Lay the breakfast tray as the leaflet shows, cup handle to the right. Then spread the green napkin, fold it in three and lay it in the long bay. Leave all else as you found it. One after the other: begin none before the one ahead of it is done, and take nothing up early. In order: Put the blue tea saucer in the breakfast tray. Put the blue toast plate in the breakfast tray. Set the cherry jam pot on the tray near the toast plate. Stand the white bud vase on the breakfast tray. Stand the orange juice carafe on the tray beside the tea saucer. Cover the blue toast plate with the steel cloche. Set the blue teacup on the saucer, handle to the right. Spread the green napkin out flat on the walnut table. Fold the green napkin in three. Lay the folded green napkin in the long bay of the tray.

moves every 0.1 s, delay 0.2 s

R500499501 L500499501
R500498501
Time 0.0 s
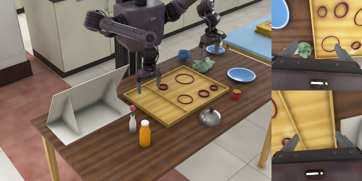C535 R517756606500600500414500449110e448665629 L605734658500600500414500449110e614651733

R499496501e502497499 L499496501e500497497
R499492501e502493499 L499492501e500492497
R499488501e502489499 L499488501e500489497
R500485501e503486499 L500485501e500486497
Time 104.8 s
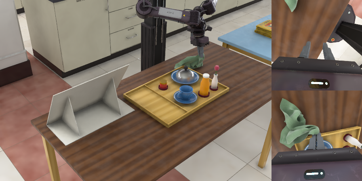C535 R606751686518598488558480421002e516675693 L604758753500600500416500555036e649680814

R511499497
R504499499
R500500501500500499500
hold
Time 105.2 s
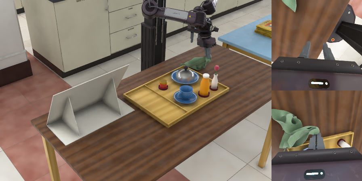C535 R613751684520597488558478422002e521675693 L604758753500600500416500555036e649680814

hold
hold
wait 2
R500491501499500498500 L505495501496499501523
R501482501498500496500 L512490501491497503500
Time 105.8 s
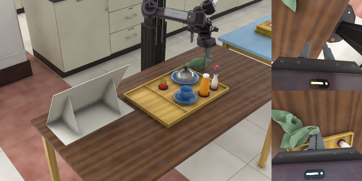C535 R613751684520597488558478421002e521675693 L604758753500600500416500555036e649680814

R502470503497501493500 L521482503485495506500
R505460506496503490500 L529475504479493508500
R509454507496504488500 L535470504475492509500
R511453509497504487500 L538466503473492509500
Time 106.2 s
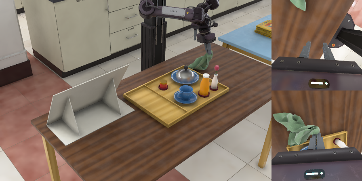C535 R614739685530594483553469421002e515674692 L613751753492598480412503548051e662666831

R513452509498505486500e492496497 L538465502473491509500
R515452509500507486500e497498498 L539464501473491509500
R516453510502508486500 L539463501472492509500
R517454511503508486500 L539464503472492509500
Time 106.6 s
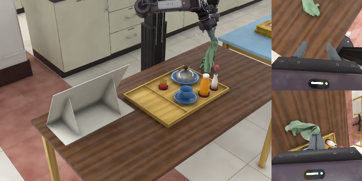C535 R620718688546585476539456419002e511673691 L630737754484581443406505534059e668639851

R517454512505509485500 L538465505474492509500
R517454512506510485500 L535467505476492508500
R517455512507510486500 L526475504482494506500
R516459511508509487500 L516483503488496504500
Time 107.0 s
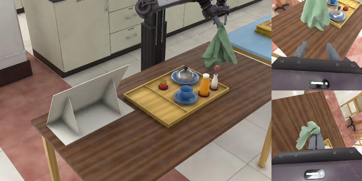C535 R628698693561575474517456412002e514676694 L647722755483551416402502521059e669624856

R511469508507507490500 L507492501494498502500
R506479505505504493500 L501497500
R502490502502502496500 L499499500499500500500
hold
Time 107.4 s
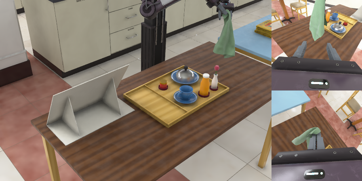C535 R634684697569568474502463407002e521679699 L652717755484542410402500518059e669623856

hold
hold
hold
hold
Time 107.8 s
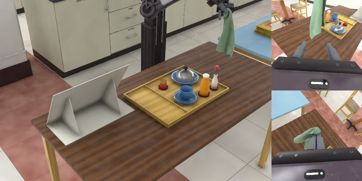C535 R634684697570567474500463407002e520679698 L652717755484541410402500518059e669623856

R498499500 L498499500
L497499499
hold
R498499500
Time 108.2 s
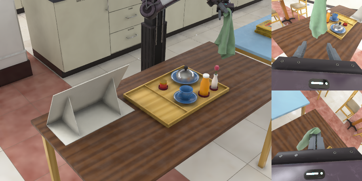C535 R634684697570567474500463407002e520679698 L651717755484541410402500518059e669623856

hold
hold
hold
hold
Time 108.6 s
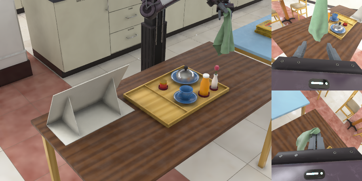C535 R634683697570567474500463407002e520679699 L651717755484541410402500518059e669623856

hold
hold
hold
hold
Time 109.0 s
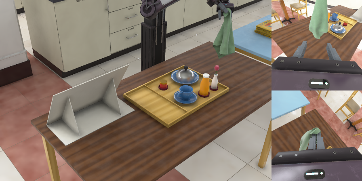C535 R634683697570567474500463407002e520679699 L651717755484541410402500518059e669623856

hold
hold
hold
hold
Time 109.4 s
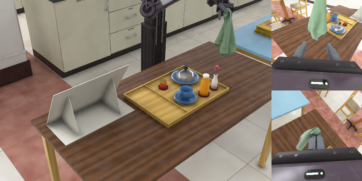C535 R634683697570567474500463407002e520679699 L651717755484541410402500518059e669623856

hold
hold
hold
hold
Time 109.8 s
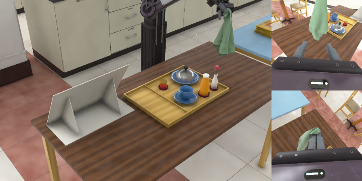C535 R634683697570567474500463407002e520679699 L651717755484541410402500518059e669623856

hold
hold
hold
hold
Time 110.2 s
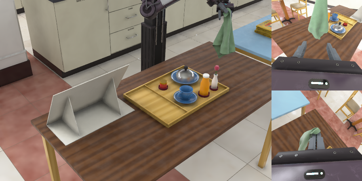C535 R634683697570567474500463407002e520679699 L651717755484541410402500518059e669623856

hold
hold
hold
hold
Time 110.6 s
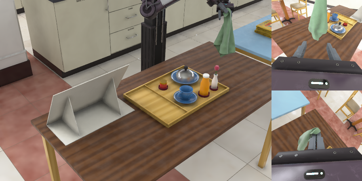C535 R634683697570567474500463407002e520679699 L651717755484541410402500518059e669623856

hold
hold
hold
hold
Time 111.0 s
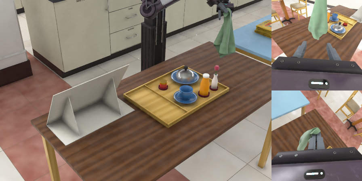C535 R634683697570567474500463407002e520679699 L651717755484541410402500518059e669623856

hold
hold
hold
hold
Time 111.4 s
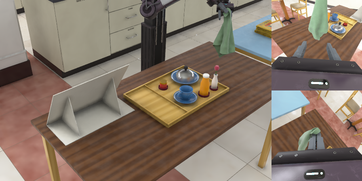C535 R634683697570567474500463407002e520679699 L651717755484541410402500518059e669623856

hold
hold
hold
hold
hold
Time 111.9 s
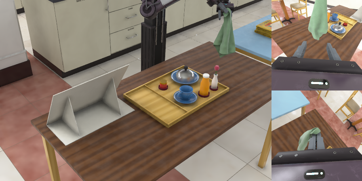C535 R634683697570567474500463407002e520679699 L651717755484541410402500518059e669623856

hold
hold
hold
hold
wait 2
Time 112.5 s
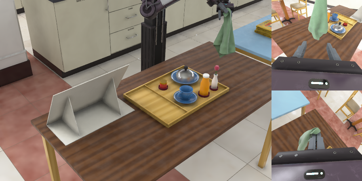C535 R634683697570567474500463407002e520679699 L651717755484541410402500518059e669623856

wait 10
R502498500500502500500 L495502495498497500474
R506498500500504500500 L490505487496492499500
R512497500500507500500 L485509478494487498500
R516496499500509500500 L480512471492483498500
R519495499500510499500 L478513466490480498500
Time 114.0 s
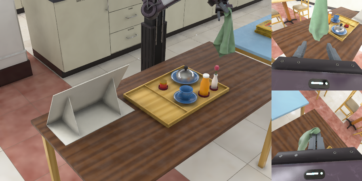C535 R637683697568567471497463407002e525679699 L649719751492537408400501510059e667633856

R520495499500511499500 L478514463490480498500e468573480
R520495498500512500500 L480514460491482499500
R520495499500511500500 L484514458492484499500
R519495500500510499500 L488514458493485499500
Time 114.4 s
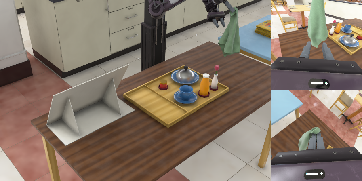C535 R646682696563567461482463409002e536676697 L640725736519523405402503481033e654663848

R518495500500510499500 L491512459494487499500
R513496500500507500500 L497508463496490499500
R507497500500504500500 L503506467497493499500
R503498501 L508504471498496499500
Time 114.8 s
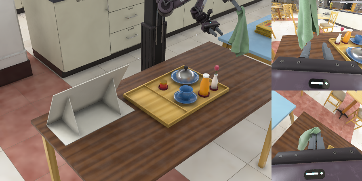C535 R655680695556567451468463413002e547672695 L635731718539513409408500461033e636682834

R500499501500501499500 L510503475499498500500e498508477
L509502482
L506500489500499500500
L503499495
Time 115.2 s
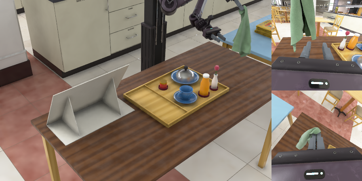C535 R656680695555567450465464414002e548672695 L638733705544510411410500456033e633686824

hold
hold
hold
L499500501
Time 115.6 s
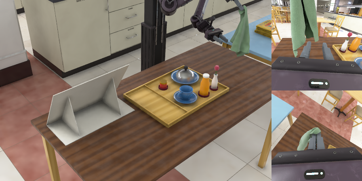C535 R656680695555567450465464414002e548672695 L640733703545510411411500455033e632687823

hold
hold
hold
hold
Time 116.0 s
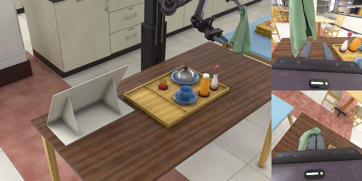C535 R656680695555567450465464414002e548672695 L640734703545510411411500455033e632686823

hold
hold
hold
hold
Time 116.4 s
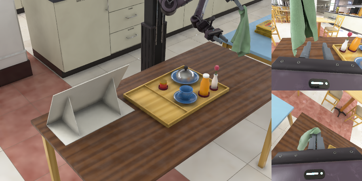C535 R656680695555567450465464414002e548672695 L640734703545510411411500455033e632686823

hold
hold
hold
hold
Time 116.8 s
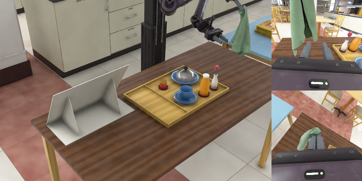C535 R656680695555567450465464414002e548672695 L640734703545510411411500455033e632686823

hold
hold
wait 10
L501500497500500500503
L504501494
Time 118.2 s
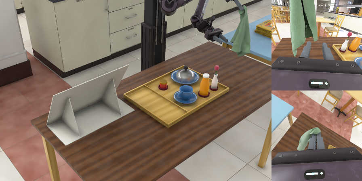C535 R656680695555567450465464414002e548672695 L640734703545510411411500455033e632686823

L507501489
L509502486
L511502484
L509502484
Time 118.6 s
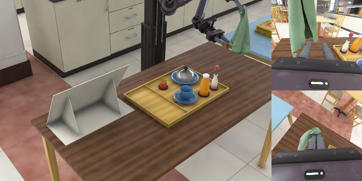C535 R656680695555567450465464414002e548672695 L643735699545510411411500455036e632687820

L508501485
L508501486
L508500486
L506501487
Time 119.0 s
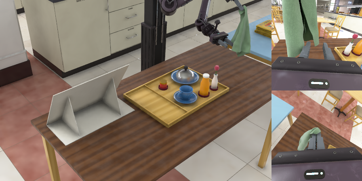C535 R656680695555567450465464414002e548672695 L647736692545510411411500455036e632688814

L504501490
L503500494
hold
hold
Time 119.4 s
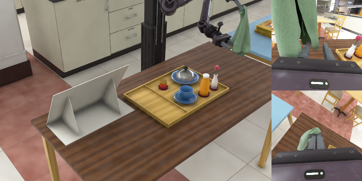C535 R656680695555567450465464414002e548672695 L649736687545510411411500455036e632688810

L499499501500500500464
hold
hold
hold
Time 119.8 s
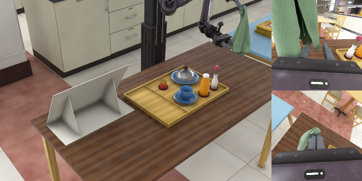C535 R656680695555567450465464414002e548672695 L649736687545510411411500455036e632688810

hold
hold
hold
hold
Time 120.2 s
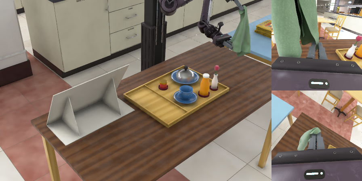C535 R656680695555567450465464414002e548672695 L649736687545510411411500455002e632688810

hold
hold
hold
hold
hold
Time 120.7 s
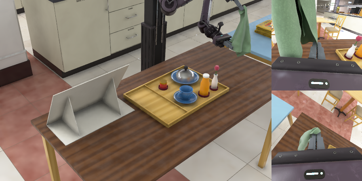C535 R656680695555567450465464414002e548672695 L649736687545510411411500455002e632688810

R501497495502501498500 L498496504502500499500
R505495489506502495500 L495492509504500498500e509496509
R509493481511502492500 L492486516506500496500e514494517
R511490474515503489500 L491482521509501494500
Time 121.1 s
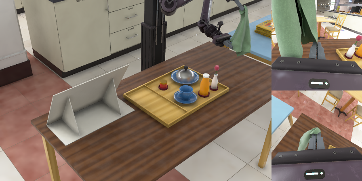C535 R658679692557567452463468413002e548672695 L649735688545513411411503455002e634687812

R509491472518504487500e496509510 L495480523512502493500
R504493474519504488500e497510514 L502480522515502492500
R498497477519504490500e500513522 L511482519518503491500
R493501480520504491500e504514528 L518483516519504490500
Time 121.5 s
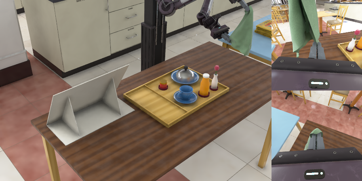C535 R661676681566566466455499411002e546676701 L648727698545524414411520459002e643682822

R490503481520504492500e508511528 L522483515520505489500
R489504482520504492500e513506526 L524484515521505490500
R487506483521504494500e518500521 L525483512520505491500
R485509484522504496500e521495514 L525482508519506491500
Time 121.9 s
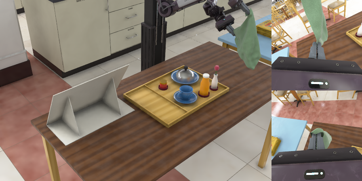C535 R658677672574565482452531418002e550681713 L657720705544542420414544475002e655673829

R484512485523504497500e518491501 L525481503519507492500
R483514486524504499500e508490484 L526480499518508494500
R483514486524503500500e491491466 L526479497517508495500
R482515486523503500500e474491455 L526480497517509494500
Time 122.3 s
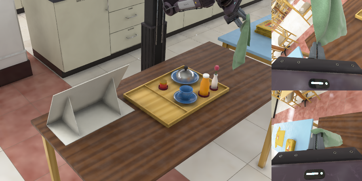C535 R651682666577564499450560437002e556679714 L669712706543557430419559498002e665663831

R481518488523503501500e469490456 L525481495517509495500
R481520492523502503500e474488463 L524482492517509496500
R484522495523502504500e481486469 L522485491516510496500
R487522496521502505500e487485475 L520488490515510497500
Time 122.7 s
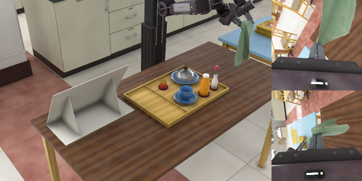C535 R644690661577561519447577464002e544675697 L681703703540569440426563523002e668661824

R490516498515502504500e493488482 L514490492512507498500
R493509499509502503500e496491488 L508493495508505499500
R495504501505501502500 L503496499
hold
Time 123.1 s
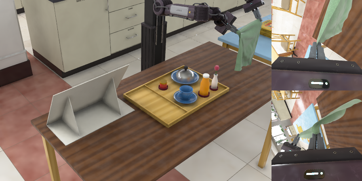C535 R640698659574559531442580485002e539671690 L688699698536577448432560542002e670661811

hold
R499499501
hold
hold
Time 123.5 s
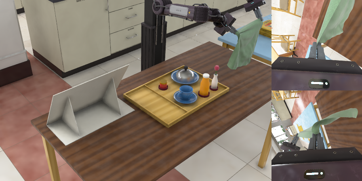C535 R640698660574559532442580487002e539670690 L689698699536578448432560543002e670661810

hold
R500500501
hold
R499499501
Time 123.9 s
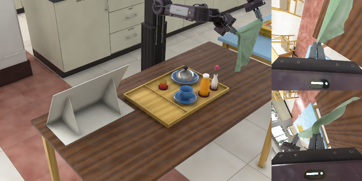C535 R640699659574559532442580487002e539670690 L689699698536578448432560543002e670661810

hold
hold
hold
hold
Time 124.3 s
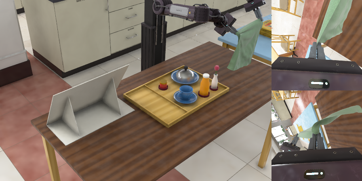C535 R640699659574559532442580486002e539670690 L689699698536578448432560543002e670661810

hold
hold
hold
hold
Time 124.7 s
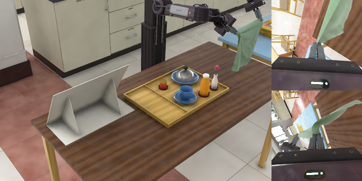C535 R640699659574559532442580486002e539670690 L689699698536578448432560543002e670661810

hold
hold
hold
hold
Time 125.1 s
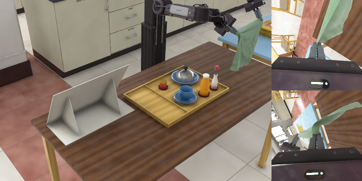C535 R640699659574559532442580486002e539670690 L689699698536578448432560543002e670661810

hold
hold
hold
hold
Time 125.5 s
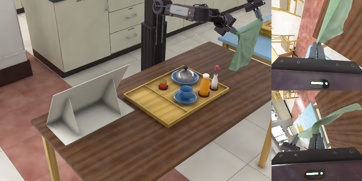C535 R640699659574559532442580486002e539670690 L689699698536578448432560543002e670661810

hold
hold
hold
hold
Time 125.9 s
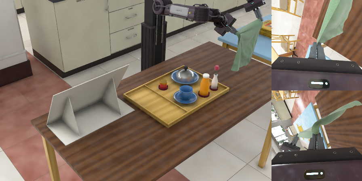C535 R640699659574559532442580486002e539670690 L689699698536578448432560543002e670661810

hold
hold
hold
hold
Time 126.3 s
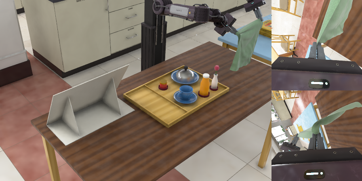C535 R640699659574559532442580486002e539670690 L689699698536578448432560543002e670661810

hold
hold
R495505504500499500500e496499497 L496506505500500498500
R491512508499498500500e488502497 L493514510500501497500
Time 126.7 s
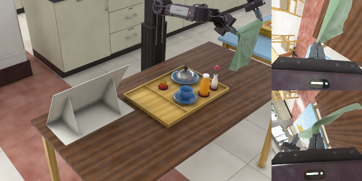C535 R640699659574559532442580486002e539670690 L689699698536578448432560543002e670661810

R485522515499497500500e478505499 L488524516500501495500
R480529522499497500500e470505499 L483531523500501494500
R475532527499497500500e464506502 L477534529501502495500
R471532532499496500500e466509509 L474533533502503498500
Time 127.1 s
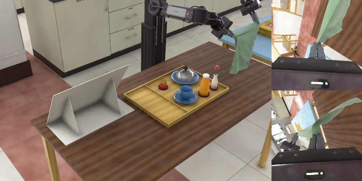C535 R635708665573560534442580483002e529673690 L684709705540575448437564544002e669660820

R469532534499496500500 L472532534503502500500
R469531535499496500500 L471531535504502500500
R470532534499496501500 L472533534505503500500
R471535532499496501500 L473535532504503501500
